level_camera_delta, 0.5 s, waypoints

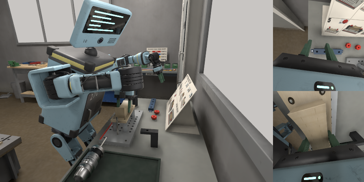R -86 397 831, -6 96 -26, 98 0 -22, 56. L 213 317 1222, 35 93 -15, -38 0 -93, 45. Base. Camera 508, -1 32 95, 100 2 0

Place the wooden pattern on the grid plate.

R500503500500500500490 L500500500500500500500 B500500500
